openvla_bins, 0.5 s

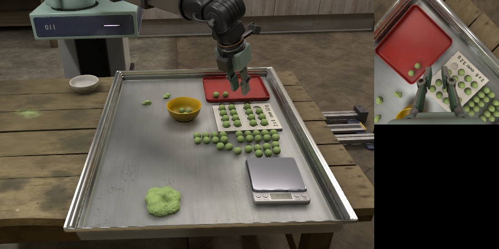R 140 -101 970, 26 65 72, 75 34 -57, 22. Camera 494, -2 -85 -53

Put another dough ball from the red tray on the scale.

111 124 155 128 129 128 58
